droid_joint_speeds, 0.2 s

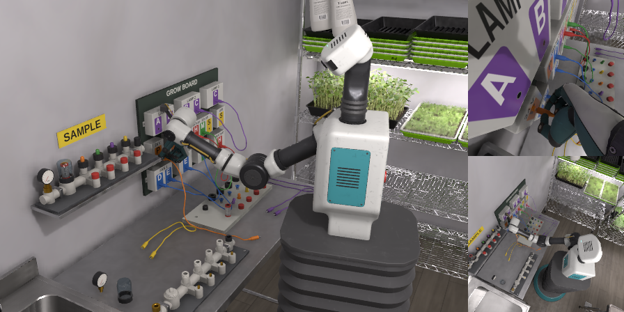R joints 49 4 68 -16 -94 112, 660 -319 219, 59 26 -76, -19 -88 -44, 1, tips 19 35 106, 18 56 109, 7 45 62, -10 43 56, -22 42 51. Torso joints 430. Base. Camera -32 1224 975, 24 -88 -40, -96 -26 0

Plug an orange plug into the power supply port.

[0.05, 0.00, -0.11, -0.01, 0.09, 0.02, 1.00, 0.000, 0.000, 0.000, 0.000, 0.000, 0.000, 0.000, 0.000, 0.000, 0.000, 0.000, 0.000, 0.000, 0.000, 0.000, 0.000, 0.000, 0.000, 0.00]
